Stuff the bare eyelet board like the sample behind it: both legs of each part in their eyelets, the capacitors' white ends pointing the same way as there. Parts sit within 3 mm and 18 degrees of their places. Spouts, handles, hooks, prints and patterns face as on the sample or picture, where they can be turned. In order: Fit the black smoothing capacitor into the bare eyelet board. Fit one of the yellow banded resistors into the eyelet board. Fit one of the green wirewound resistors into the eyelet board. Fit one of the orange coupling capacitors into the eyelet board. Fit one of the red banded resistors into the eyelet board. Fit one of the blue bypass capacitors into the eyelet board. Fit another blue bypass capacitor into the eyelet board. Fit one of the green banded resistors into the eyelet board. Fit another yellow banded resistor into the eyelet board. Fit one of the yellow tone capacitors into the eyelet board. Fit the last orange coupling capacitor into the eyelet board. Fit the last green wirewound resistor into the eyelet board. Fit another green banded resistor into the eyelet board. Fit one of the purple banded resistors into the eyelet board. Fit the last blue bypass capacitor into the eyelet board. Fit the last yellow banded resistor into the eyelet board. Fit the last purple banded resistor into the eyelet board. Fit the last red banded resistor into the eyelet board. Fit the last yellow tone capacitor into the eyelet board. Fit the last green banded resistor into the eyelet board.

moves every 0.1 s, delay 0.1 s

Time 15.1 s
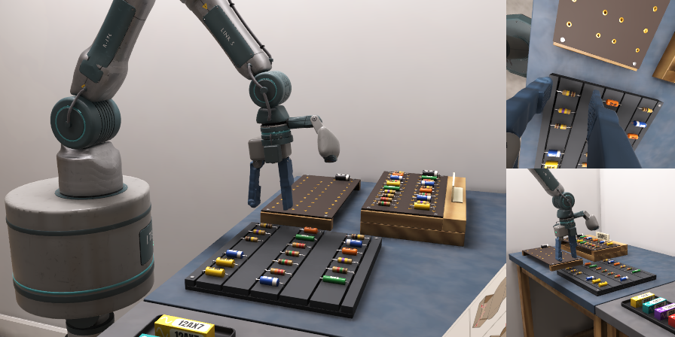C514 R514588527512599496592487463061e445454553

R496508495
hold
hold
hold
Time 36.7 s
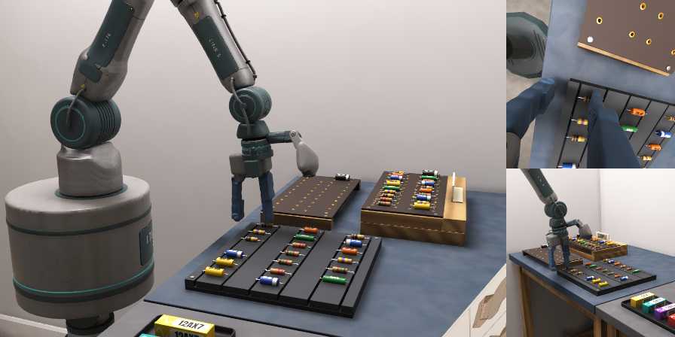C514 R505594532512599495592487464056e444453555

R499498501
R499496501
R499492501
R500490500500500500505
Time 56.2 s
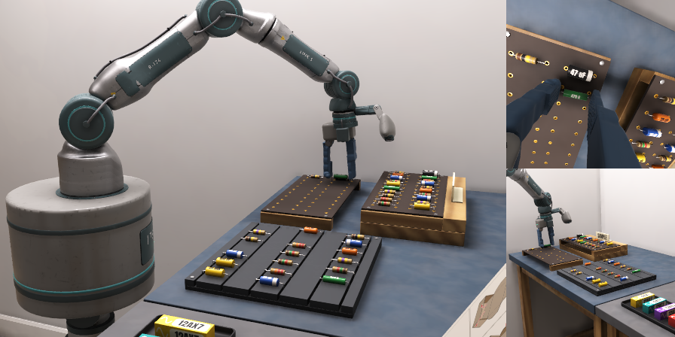C514 R565590610511599495592488463049e476481592

hold
R499499500
R499501500
R499503500
R499504499
R499504499
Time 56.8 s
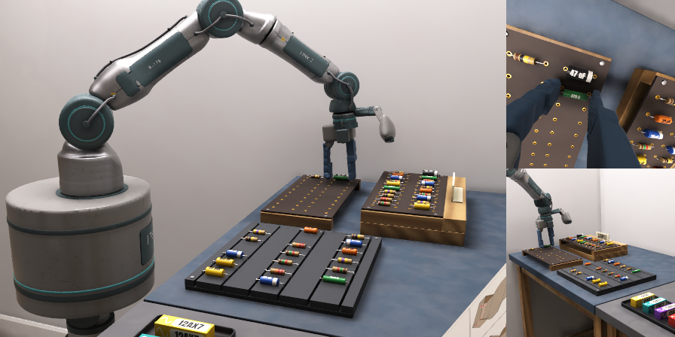C514 R565592610511599495592488463049e476482593

R499503499
R499502499
R499502499
hold
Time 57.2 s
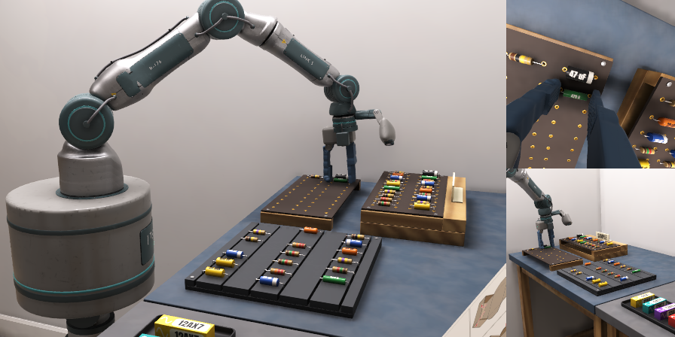C514 R565593610511599495592488463049e477482593

R499500500
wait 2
R499498499
R499498499500500500510
R499498499500500500507
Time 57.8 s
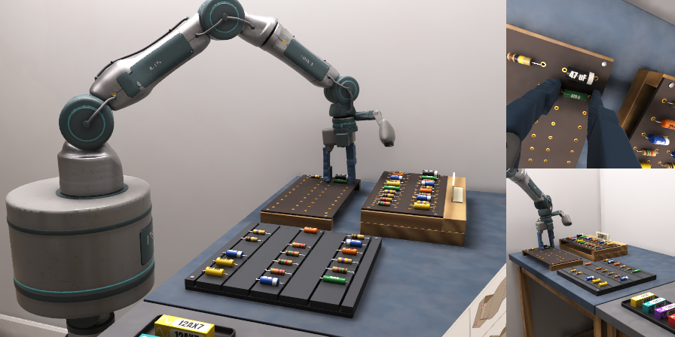C514 R565594610511599495592488463049e477483593

hold
hold
R499494499
R499486498
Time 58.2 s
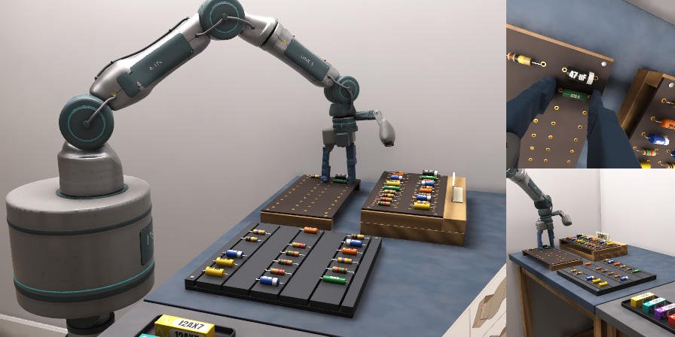C514 R565593610511599495592488463056e477482593

R496478489
R491476475
R486479461500500499500
R483484453
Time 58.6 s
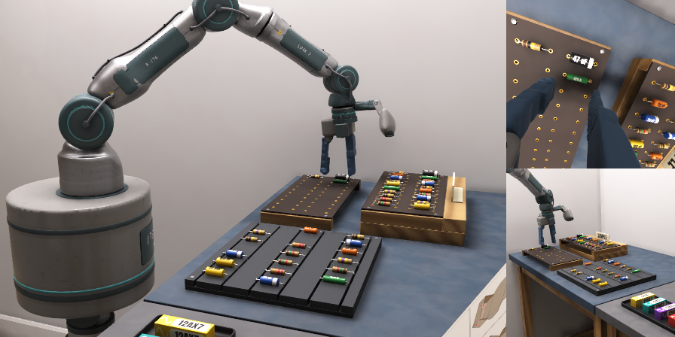C514 R562585601512599495592487463056e472475587

R483488450
R483491449
R483494448
R482495448
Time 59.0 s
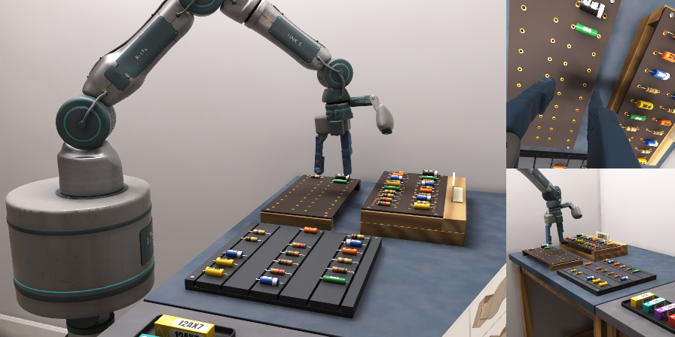C514 R556581580512599496592487463056e466467577

R482497448
R482498448
R483499448
R483499448
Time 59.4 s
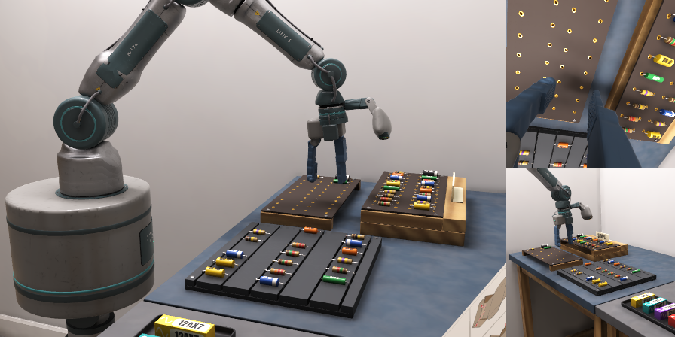C514 R549581560512599496592487463056e462464569

R482502449
R482503449
R483504449
R483506450
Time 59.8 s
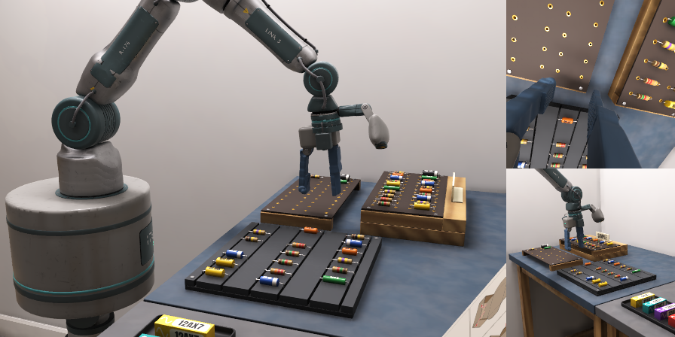C514 R542582538512599496592487463056e459462559

R484510453499500500500
R486513458
R488514469
R492514481
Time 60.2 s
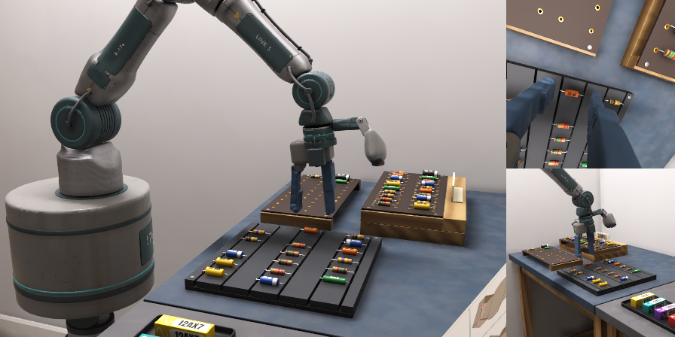C514 R536588517512599496592487464056e458464548

R496509492
R498504498
hold
R499499501
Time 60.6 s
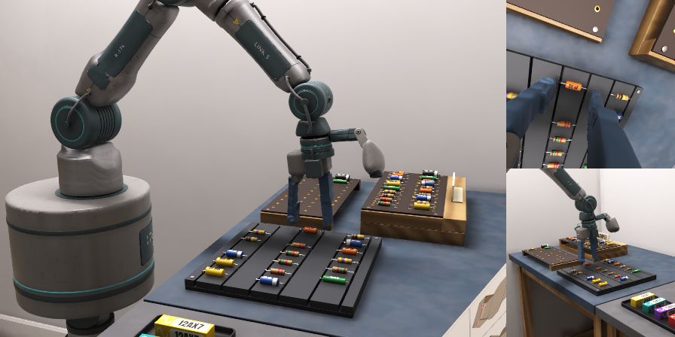C514 R535591515512599495592487464056e459465546

hold
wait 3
R500498503
hold
hold
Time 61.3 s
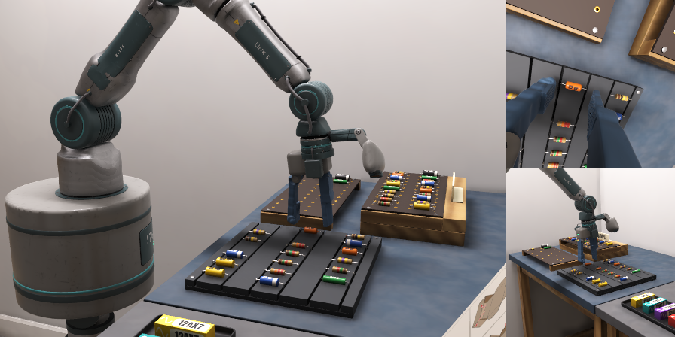C514 R535591516512599495592487464056e459465547

hold
R498505503
R498510505
R499512505
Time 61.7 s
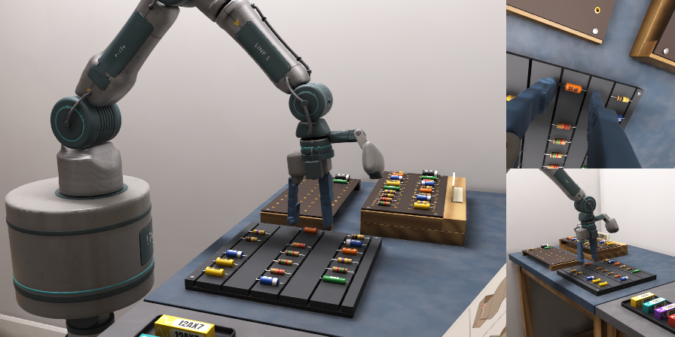C514 R535593516512599495592487464056e460466547

R499509502
R499506501
R499503501
R499500501
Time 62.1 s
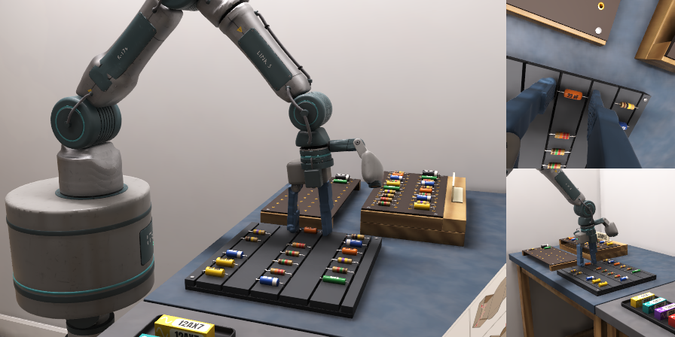C514 R535596517512599495592487464056e461467546

hold
hold
R499500501500500499488
hold
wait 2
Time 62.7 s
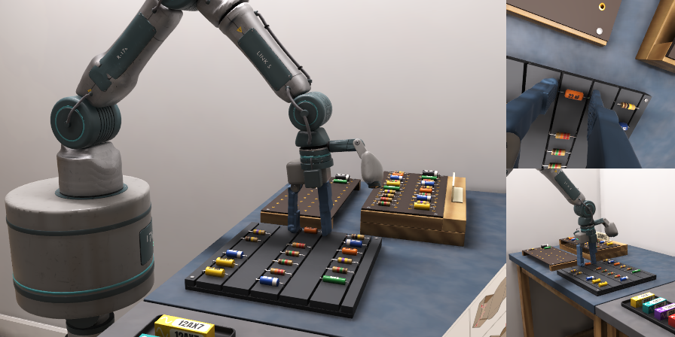C514 R534596517512599496592488464050e462468546

hold
R501500500499500499493
R500499500
R499498501500500499504
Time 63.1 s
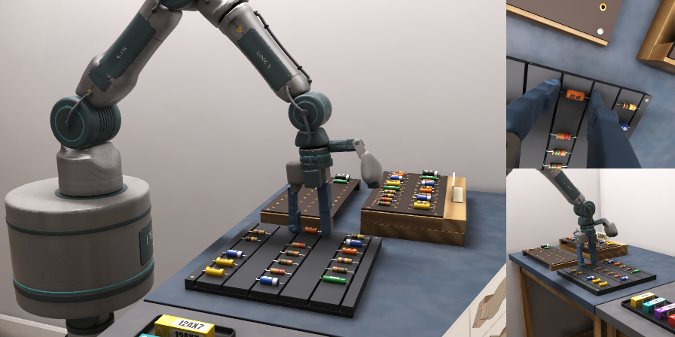C514 R534596517511599495592488464050e462468546

R498495501
R498491501
R498486501
R499483501
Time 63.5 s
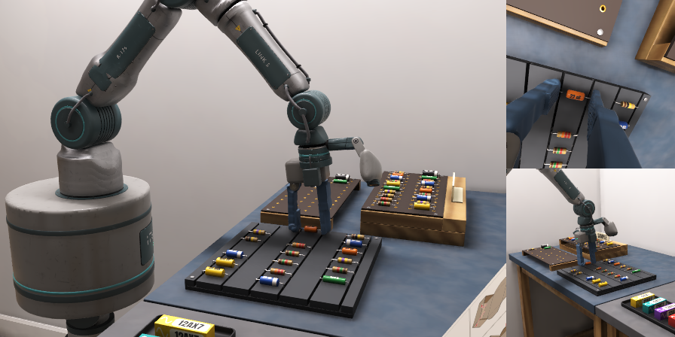C514 R534594517512599495592487464050e460466547

R500480505
R501479513
R502479525
R503482538
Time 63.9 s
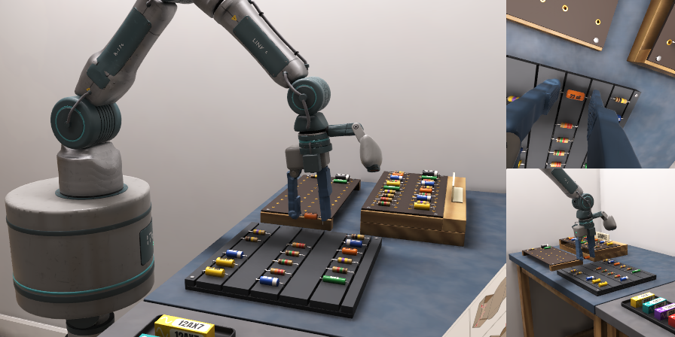C514 R534587519512599495592487464050e457463549

R505485547
R505489551
R506492552
R506494552
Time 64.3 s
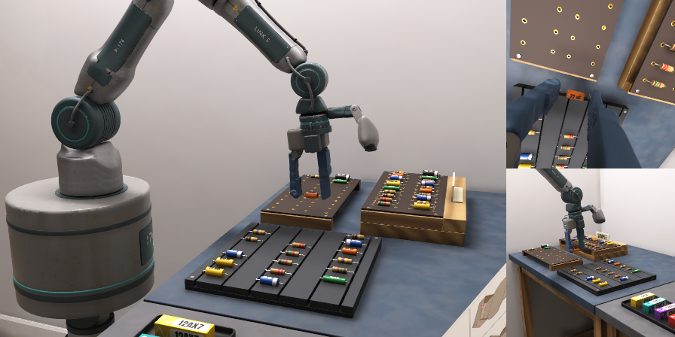C514 R537581537512599495592487464050e455459558

R506495552
R505496552
R505497552
R506498552
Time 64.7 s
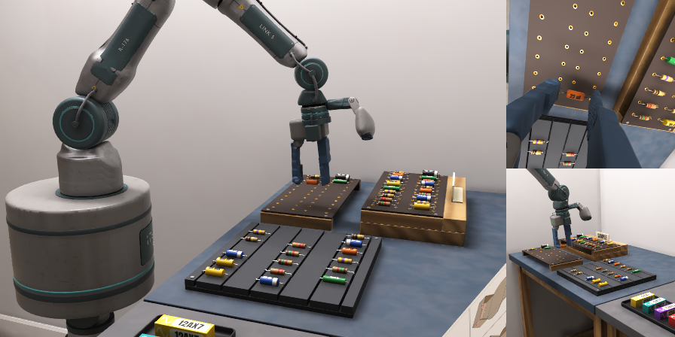C514 R540580562512599495592487464050e455459570

R506500552
R505501552
R505502552
R506503552501500500500
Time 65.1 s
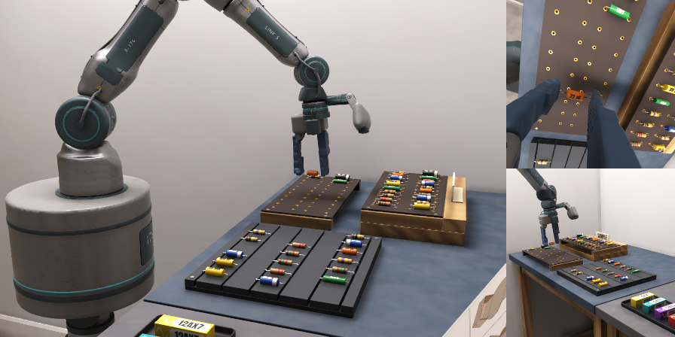C514 R543580584512599495592487464050e458461580

R506505551
R505507550
R505510547
R505512541
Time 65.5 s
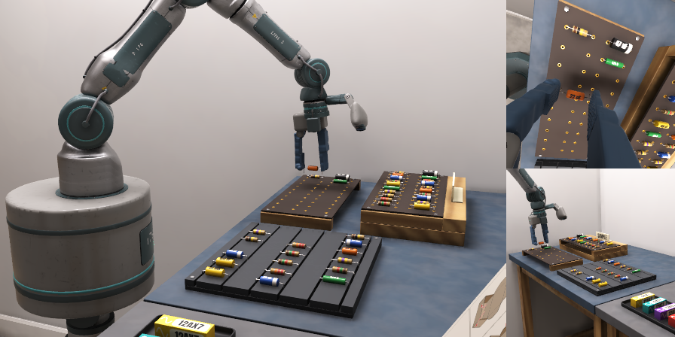C514 R545582604512599495592487463050e461464588

R503514531
R501513518501500500500
R500509508
R499504502
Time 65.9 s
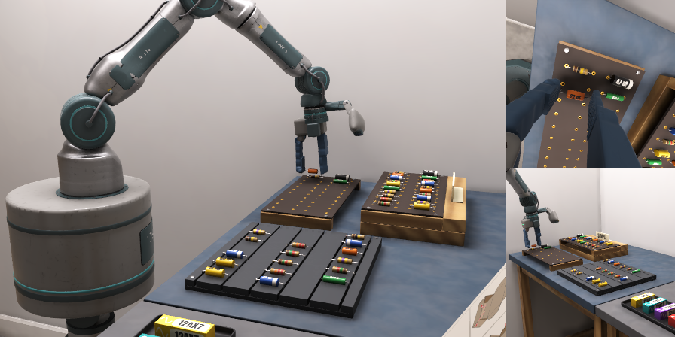C514 R547589618512599495592487463050e465470596

hold
hold
hold
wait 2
R499499497
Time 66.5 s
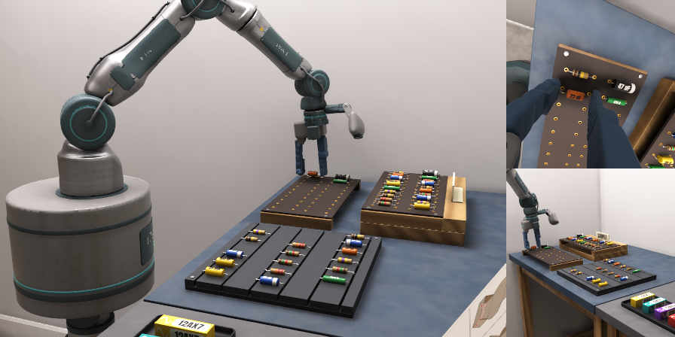C514 R547590618512599495592487463050e465470596

hold
hold
R499498499
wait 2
R499500499
R499502499
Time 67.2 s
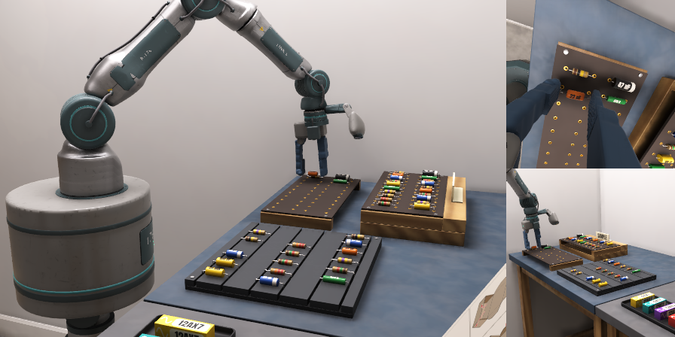C514 R547590618512599495592487463050e465470595

R499504499
R499504499
R499504499
R499504499
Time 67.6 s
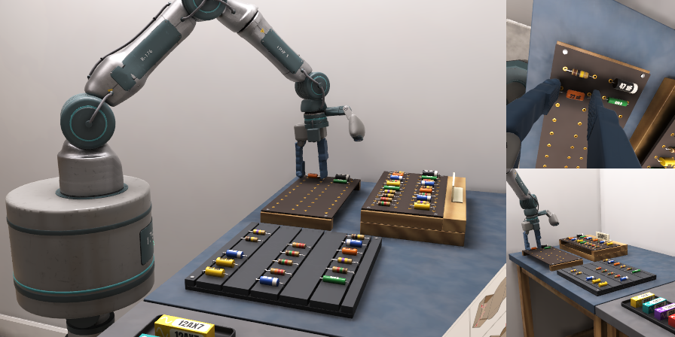C514 R547592618512599495592487463050e466471596

R499503499
R499502499
hold
hold
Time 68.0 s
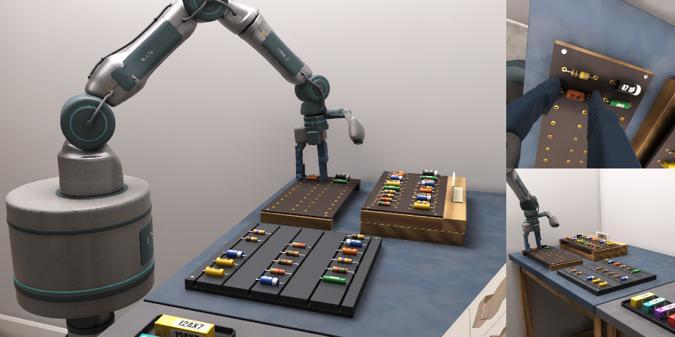C514 R547594618512599495592487463050e467472596

R499499499500500500510
R499499499500500500506
hold
hold
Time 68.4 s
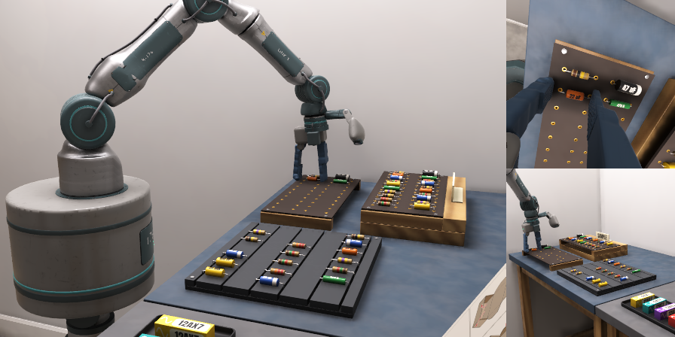C514 R547594618511599495592488463056e467472596

R499498499
R499491498
R499483496
R497478484
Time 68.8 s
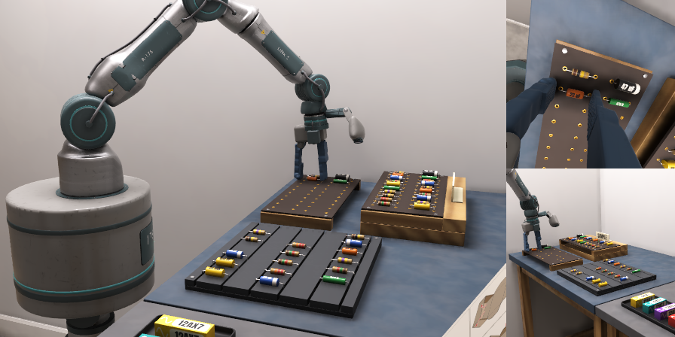C514 R547591617512599495592488463056e466470595

R494478469500500500505
R492482456
R491486449
R490490447
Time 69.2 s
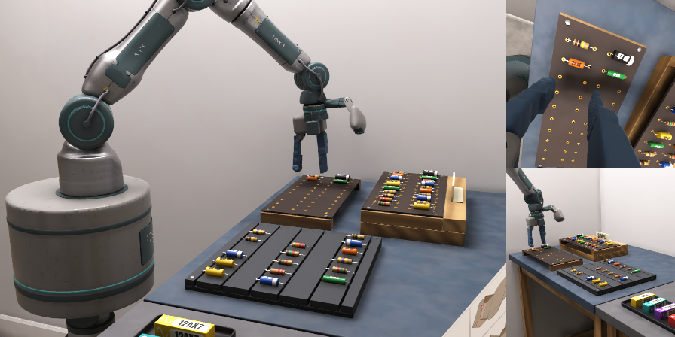C514 R545584604512599496592488463061e462465589

R490492446
R491494446
R491494446
R490495446
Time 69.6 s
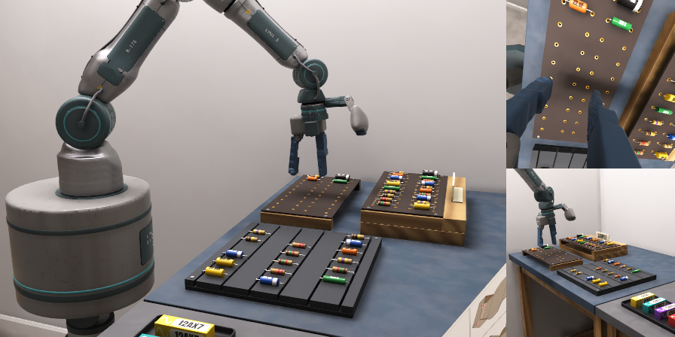C514 R541581578512599496592488463061e456460576

R490496446
R491498447
R491499447499500499500
R490499447
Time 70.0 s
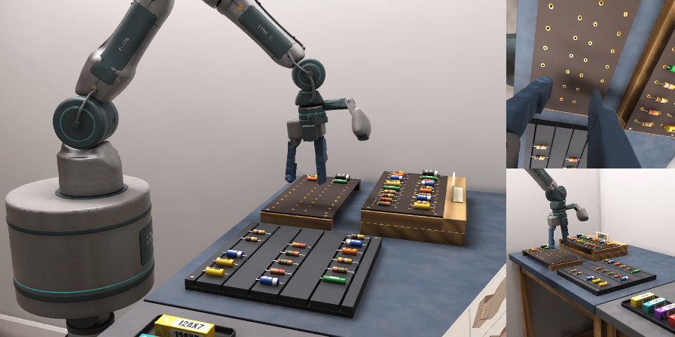C514 R537580558512599496592488463061e454458568

R490499446
R491501447
R491502447
R491503447
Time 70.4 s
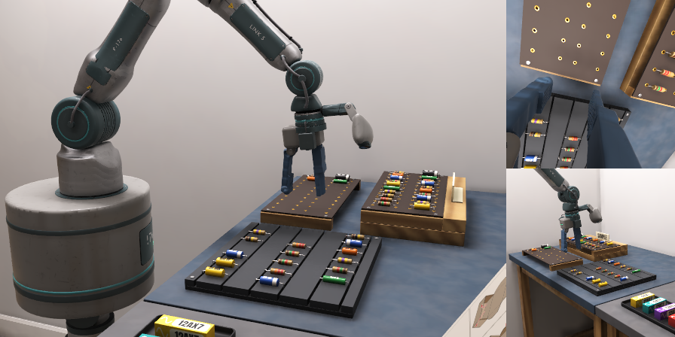C514 R533581532512599496592487464061e453458556

R490503447
R490505448
R491507449
R492510453
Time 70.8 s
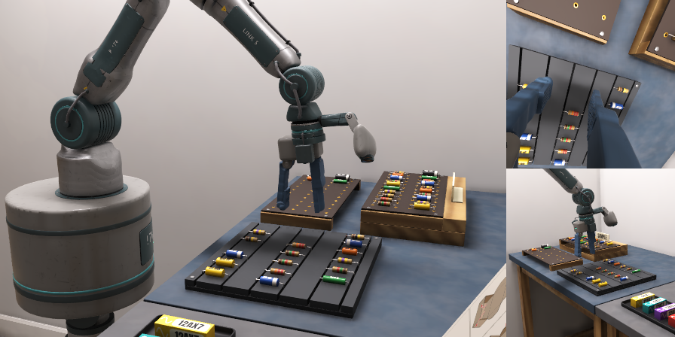C514 R529584509512599496592487464061e453461545

R492512459
R494512471
R496512483
R498508493
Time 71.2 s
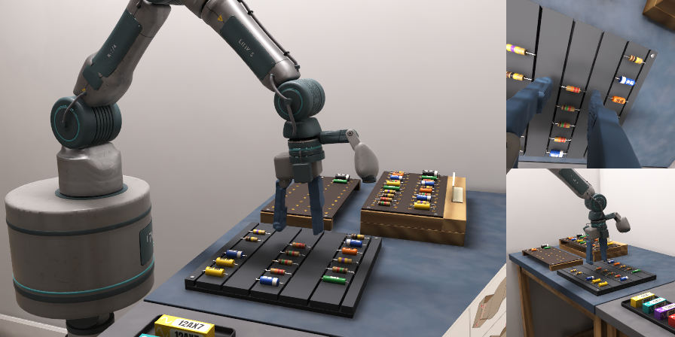C514 R527590496512599496592487463061e455466537

hold
hold
hold
R499499501
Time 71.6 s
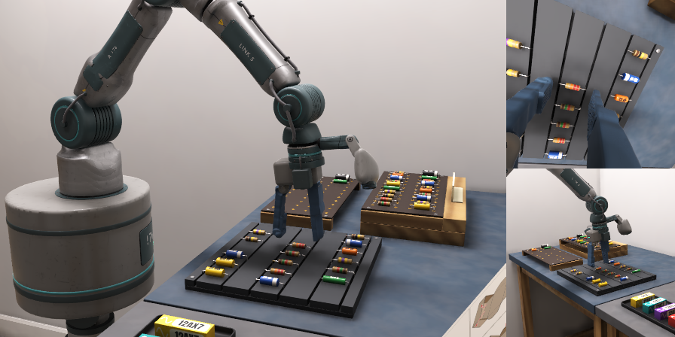C514 R527591495512599495592487463061e455466537

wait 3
R499498502
R499498503
hold
hold
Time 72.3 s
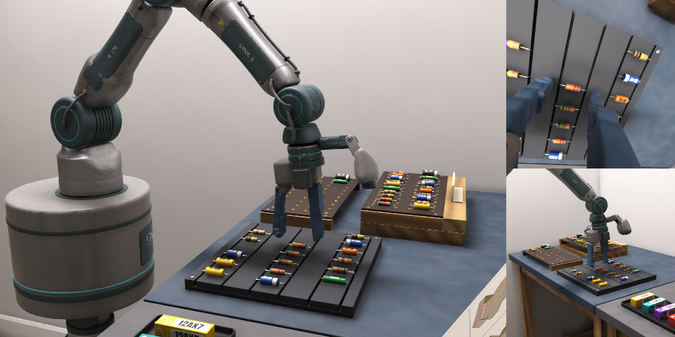C514 R527591496512599495592487463061e455466537

R499500501
R499504502
R499509503
R499511502
R499510501
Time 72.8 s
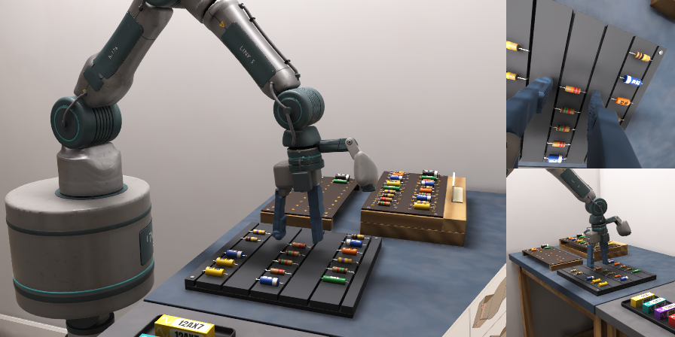C514 R527594496512599495592487463061e457468537

R499507501
R499503501
R499501501
hold
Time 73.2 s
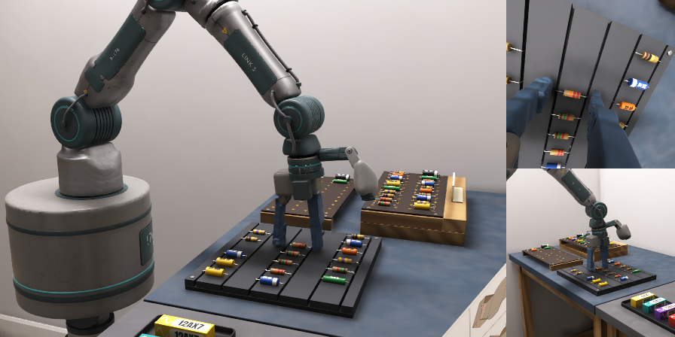C514 R527596496512599495592487463061e458469536

hold
R499500501499500499490
hold
hold
